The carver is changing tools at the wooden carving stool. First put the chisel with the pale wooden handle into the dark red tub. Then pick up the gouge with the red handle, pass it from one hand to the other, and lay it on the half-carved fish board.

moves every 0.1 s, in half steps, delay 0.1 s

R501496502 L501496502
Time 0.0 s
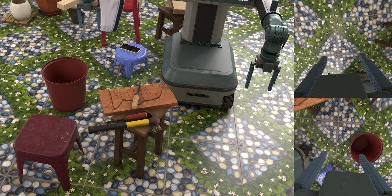C540 R445704623500600500401500512080e465641638 L628704515500600500401500511080e631641540

R513496487503500501500 L490496499496504501500
R529496461504500499500 L473496496488512501500
R545496441507500500500 L461496495482518502500
R554496430511500498500 L452494493481522503500
R559494427511500498500 L448492494480522506500
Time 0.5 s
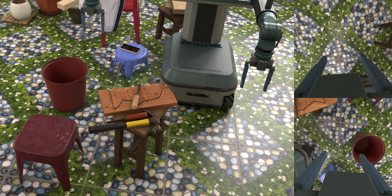C540 R452704614500600505401500512080e469641630 L622704514498600491402500521080e627641544

R558494425512500499476 L447488492478522507500
R559494427512500499500 L448486494478522507500
R558494425511500498500 L448484494478524507500
R558494425509500499500 L447482492479524509500
R558492425509500499500 L445482493481522511500
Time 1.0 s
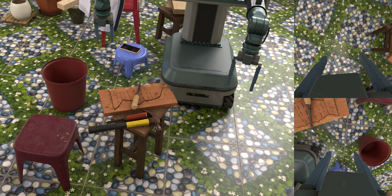C540 R468703592502599516401500512056e481641605 L607701512488595473409500542080e620641554

R558492425511500498500 L446480495481522511500
R556492426511500498500 L446476495482522512500
R558490425511500498500 L445474496482522512500
R558490425511500498500 L445472496482524512500
R556490426511500498500 L445472496483524514500
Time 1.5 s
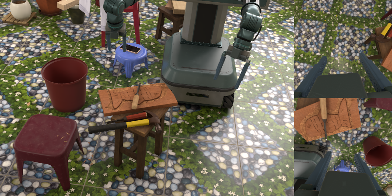C540 R482702573503597525401500512056e492641579 L593697511473588462419500559080e615641559

R558490428511500498500 L445470496484522516500
R559490427511500498500 L445468496484522516500
R558490425509500499500 L444466499485524517500
R551490432509500499500 L450468500487520516500
R543488445509500499500 L458470499489516512500
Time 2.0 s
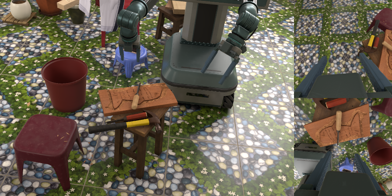C540 R498700552504594535401500512056e504641553 L577689510452577458434500575080e613641561

R529492464 L473478499492512510500
R513494487 L488488501
hold
R501496502
R501496502500500500500
hold
